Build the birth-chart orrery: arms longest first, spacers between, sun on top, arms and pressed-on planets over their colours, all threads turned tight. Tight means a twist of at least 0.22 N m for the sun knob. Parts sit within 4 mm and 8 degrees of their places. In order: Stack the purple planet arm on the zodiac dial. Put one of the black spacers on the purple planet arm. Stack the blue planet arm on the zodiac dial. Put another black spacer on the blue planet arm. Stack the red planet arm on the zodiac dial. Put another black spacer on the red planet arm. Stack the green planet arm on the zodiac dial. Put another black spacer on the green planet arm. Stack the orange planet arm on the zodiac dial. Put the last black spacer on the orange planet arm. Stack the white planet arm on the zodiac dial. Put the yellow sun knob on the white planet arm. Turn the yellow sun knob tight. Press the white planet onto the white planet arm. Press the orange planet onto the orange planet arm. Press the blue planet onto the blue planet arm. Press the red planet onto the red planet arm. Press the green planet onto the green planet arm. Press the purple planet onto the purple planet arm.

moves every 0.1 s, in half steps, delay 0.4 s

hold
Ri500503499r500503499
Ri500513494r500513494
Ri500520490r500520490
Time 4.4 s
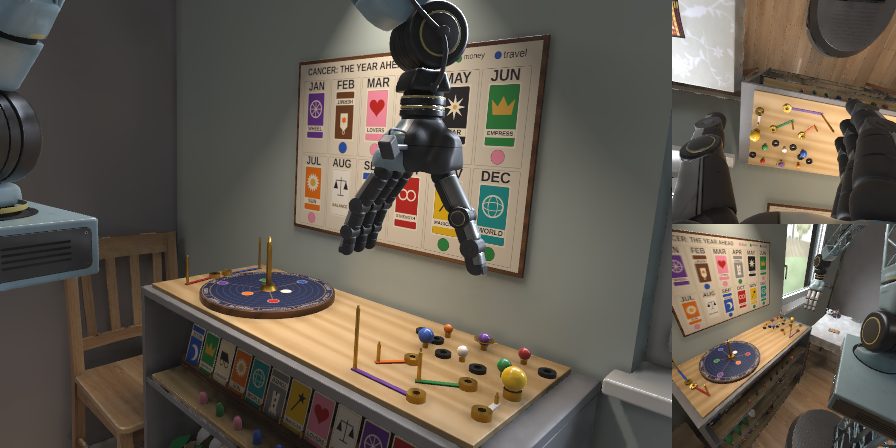C510 R531536423501600500419500559152t500408676i530590678m500590678r470590678e441395404

Ri500528483r500528483
Ri500522485r500522485
Ri500512491r500512491
Ri500506495r500506495
Ri500503497r500503497
hold
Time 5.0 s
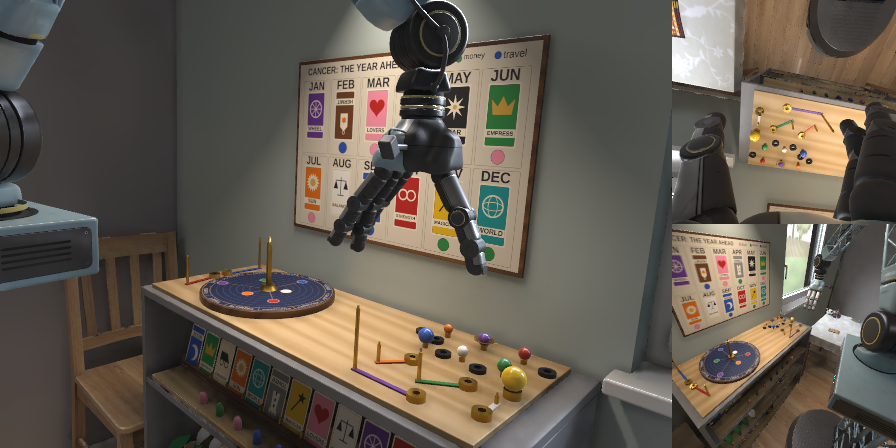C510 R531536423501600500419500559152t500407676i530615665m500590678r470615665e441395404

Ri500502498r500502498
R500502500i500504496r500504496e506494500
Ri500504496r500504496e511488499
Re517482499
Ri500504496r500504496e520478499
Ri500503497r500503497e523474498
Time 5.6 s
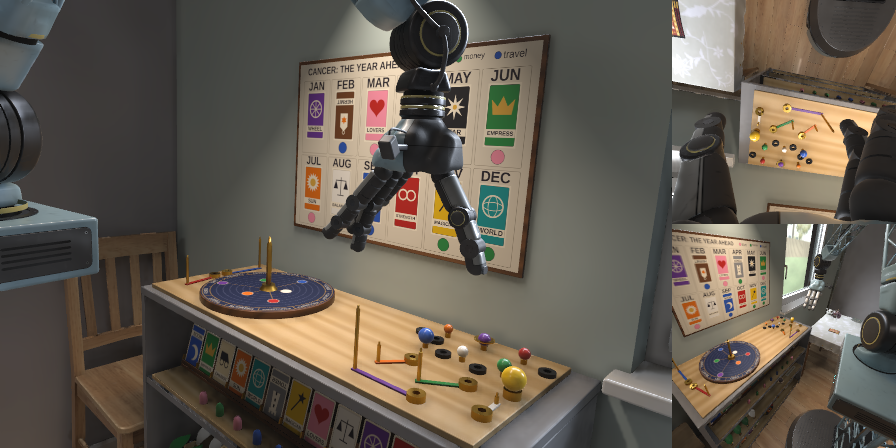C510 R531536423501600500419500559152t500407676i530622660m500590678r470622660e441395404

Re524474497
Re524474497
R498500499e523476498
Ri500503497r500503497e518478500
R499498502e516482500
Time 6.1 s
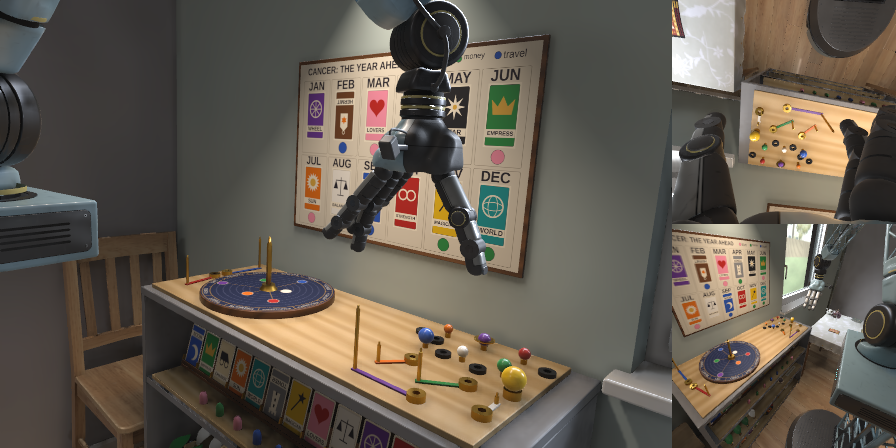C510 R531536423500600500419500559152t500407676i530621660m500590678r470621660e446389404

Re510488501
Ri500503497r500503497
hold
hold
Ri500503497r500503497
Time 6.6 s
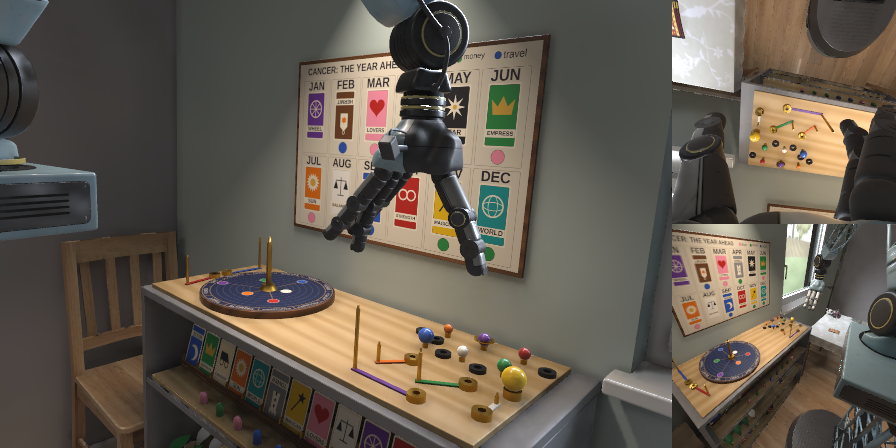C510 R531536423500600500419500559152t500407676i530620661m500590678r470620661e451384403

hold
Ri500506495r500506495
R505498504499506502500t500504500i500507494m500497500r500507494
R514498512497516503500t500507500m500493500
R523498522495526503500t500510500m500490500
R529500528495532503500t500510499m500490499
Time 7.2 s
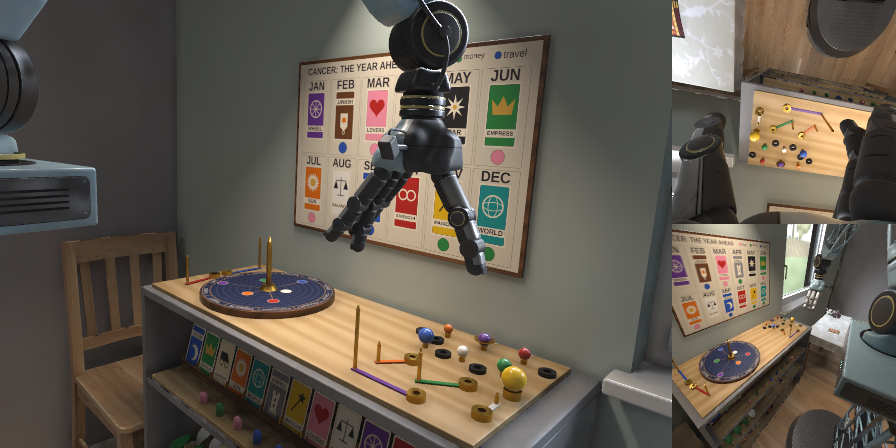C510 R531536423500600500419500559152t500407676i530618663m500590678r470618663e451384403

R532498530496536505500t500510499m500490499
R533500529495538506500t500508500m500490500
R535500530495538506500t500506500m500490500
R534500532495538506500t500506500m500494500
R534498531496538507500t500507500m500496500
